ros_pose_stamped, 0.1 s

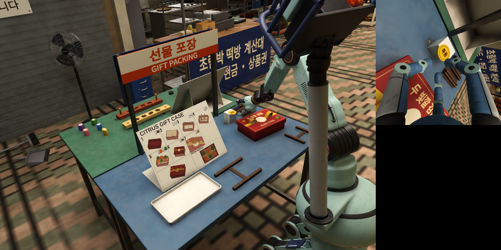R 573 -172 107, 72 -1 -70, 34 -87 35, 29, tips 0 -23 146, 20 12 147, -19 11 147. Base. Camera -350 893 877, 69 -50 -52, -63 -77 -9
pose: {position: {x: 0.5734, y: -0.1720, z: 0.1074}, orientation: {x: 0.891, y: 0.233, z: 0.375, w: 0.101}}
gripper: {position: 0.0295}
thumb: {thumb_x: 0.0000, thumb_y: -0.0231, thumb_z: 0.1464}
index: {index_x: 0.0197, index_y: 0.0116, index_z: 0.1468}
middle: {middle_x: -0.0192, middle_y: 0.0112, middle_z: 0.1468}
base: {forward: 0.0000, left: 0.0000, turn_left: 0.000}

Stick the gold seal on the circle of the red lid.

pose: {position: {x: 0.5760, y: -0.1733, z: 0.1002}, orientation: {x: 0.883, y: 0.234, z: 0.393, w: 0.107}}
gripper: {position: 0.0301}
thumb: {thumb_x: 0.0000, thumb_y: -0.0234, thumb_z: 0.1465}
index: {index_x: 0.0199, index_y: 0.0118, index_z: 0.1469}
middle: {middle_x: -0.0196, middle_y: 0.0113, middle_z: 0.1469}
base: {forward: 0.0000, left: -0.0001, turn_left: 0.000}
